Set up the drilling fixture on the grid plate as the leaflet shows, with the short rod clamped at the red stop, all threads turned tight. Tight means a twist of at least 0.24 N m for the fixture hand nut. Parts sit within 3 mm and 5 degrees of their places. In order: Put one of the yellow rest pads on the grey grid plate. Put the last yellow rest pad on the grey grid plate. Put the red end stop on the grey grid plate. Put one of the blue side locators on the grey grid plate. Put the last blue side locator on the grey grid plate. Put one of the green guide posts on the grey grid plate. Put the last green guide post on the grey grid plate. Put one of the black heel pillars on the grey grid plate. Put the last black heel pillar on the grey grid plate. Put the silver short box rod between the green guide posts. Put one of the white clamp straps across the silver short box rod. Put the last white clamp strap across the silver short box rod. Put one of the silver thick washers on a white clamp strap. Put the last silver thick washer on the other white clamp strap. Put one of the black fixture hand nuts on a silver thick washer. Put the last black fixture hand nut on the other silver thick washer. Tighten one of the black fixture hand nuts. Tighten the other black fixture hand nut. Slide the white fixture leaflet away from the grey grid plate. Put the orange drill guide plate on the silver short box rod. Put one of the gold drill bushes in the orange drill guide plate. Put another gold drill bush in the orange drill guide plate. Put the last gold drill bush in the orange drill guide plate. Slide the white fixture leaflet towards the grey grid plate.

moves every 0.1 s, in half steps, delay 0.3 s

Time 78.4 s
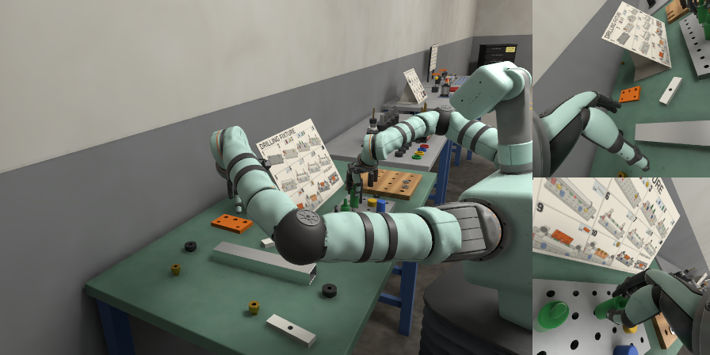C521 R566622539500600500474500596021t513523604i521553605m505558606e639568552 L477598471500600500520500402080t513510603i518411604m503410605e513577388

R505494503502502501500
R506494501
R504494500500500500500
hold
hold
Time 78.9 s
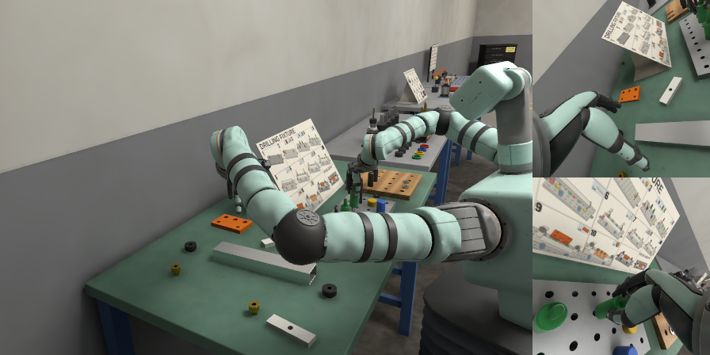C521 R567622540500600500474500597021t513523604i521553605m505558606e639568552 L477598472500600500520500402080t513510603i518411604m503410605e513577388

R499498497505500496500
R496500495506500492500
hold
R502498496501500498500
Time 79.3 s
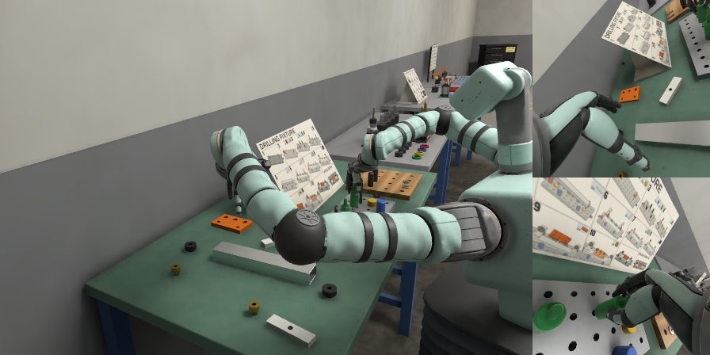C521 R567622540500600500474500597021t513523604i521553605m505558606e639568552 L477598472500600500520500402080t513510603i518411604m503410605e513577388

R504500500
R504502500
R503502499
R503502499
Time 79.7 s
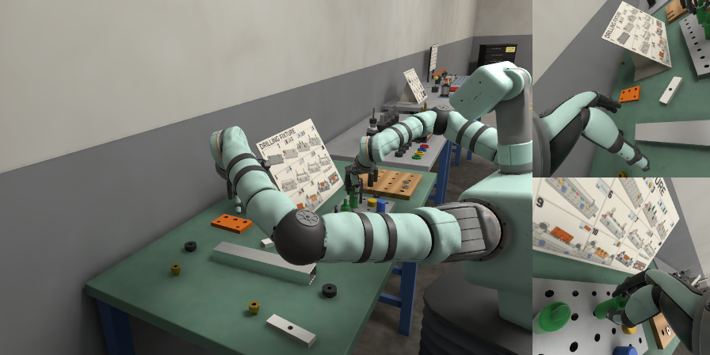C521 R566623539504600503474498597021t513523604i521553605m505558606e636567550 L477598472500600500520500402080t513510603i518411604m503410605e513577388

R503500499t501514496
hold
hold
R505504498
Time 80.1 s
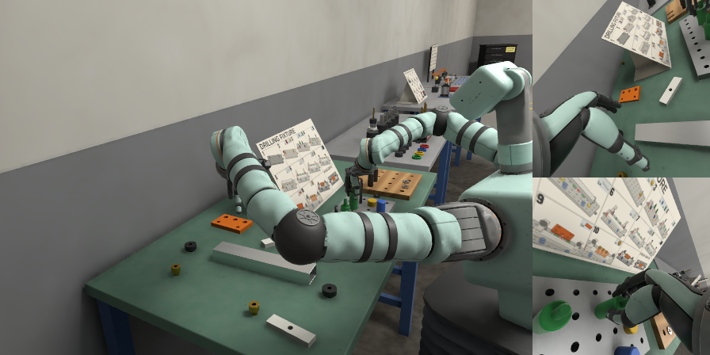C521 R566624539504600503474498597021t513523604i521553606m505558606e636568551 L477598472500600500520500402080t513510603i518411604m503410605e513577388

R505514498
R503512499
R503504499
R503500499
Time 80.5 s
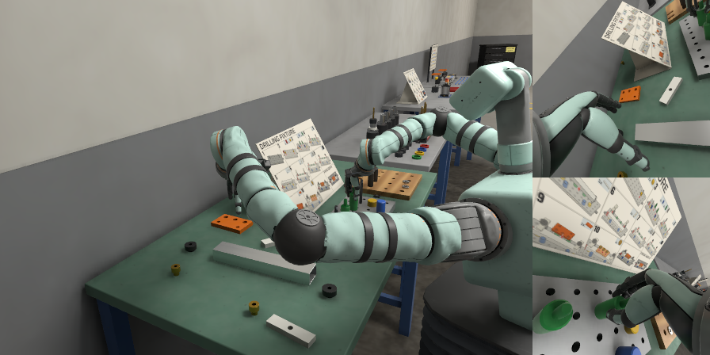C521 R566625539504600503474498597021t513523604i521553605m505558606e636568551 L477598472500600500520500402080t513510603i518411604m503410605e513577388

hold
hold
Rt501510498i498494498m500494498
R504496500t500503499i499498499m500498499
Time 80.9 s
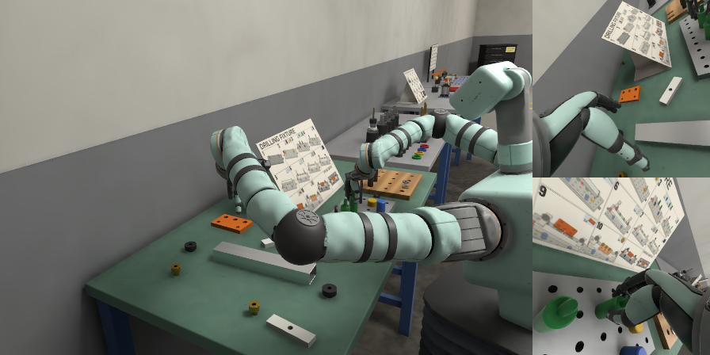C521 R566628539504600503474498597020t513523604i521553605m505558606e635570551 L477598472500600500520500402080t513510603i518411604m503410605e513577388

Rt500499500i500501500m500501500
Rt500499500i500501500m500502500
R503494499t500499500i500502500m500502500
R503488499t500498500i500502500m500502500
R504468500t500494500i500507500m500505500
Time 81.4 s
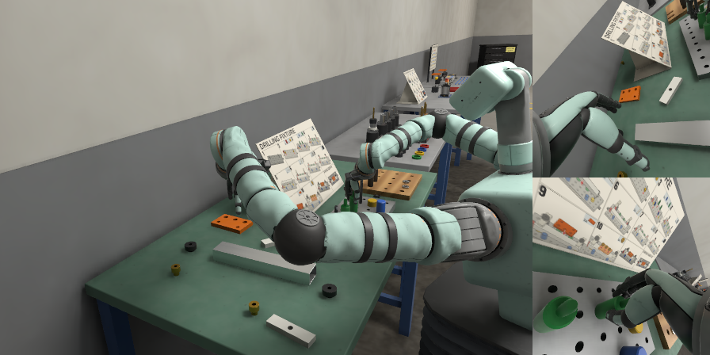C521 R566628539504600503474498597023t513521604i521555606m505559606e635570551 L477598472500600500520500402080t513510603i518411604m503410605e513577388

R506446505500498500500t500490500i499513500m500510500
R516438526500494500500t500492500i499511500m500507500
R528440551499492502500i499506500
R540458570499490502500
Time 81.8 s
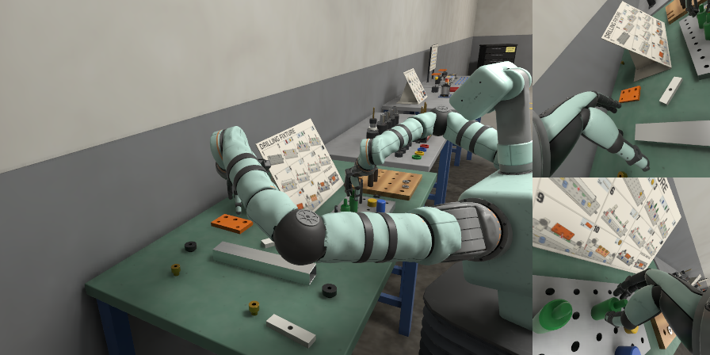C521 R566623540504600503474498597031t513517605i521560606m505563606e636568551 L477598472500600500520500402080t513510603i518411604m503410605e513577388

R546478585499490502500e574532536
R547494592499490502500e576538533
R549502593499490502500e575534525
R549506591499490502500e569538520
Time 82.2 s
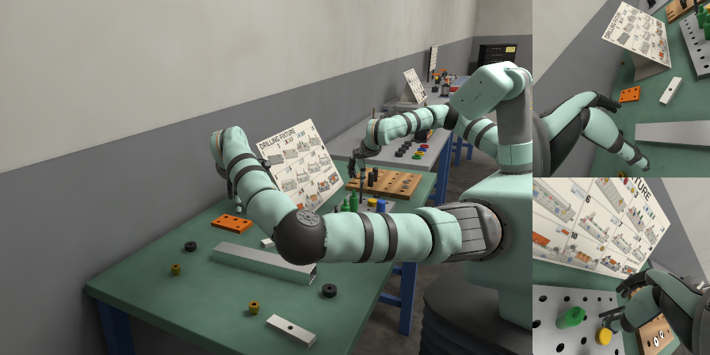C521 R572613552503600502468499595045t513511605i520568606m505568606e647565555 L477598472500600500520500402080t513510603i518411604m503410605e513577388

R548508590499490502500e565532514
R548508590499490502500e559526508
R548510590499488502500
R547512588499488502500
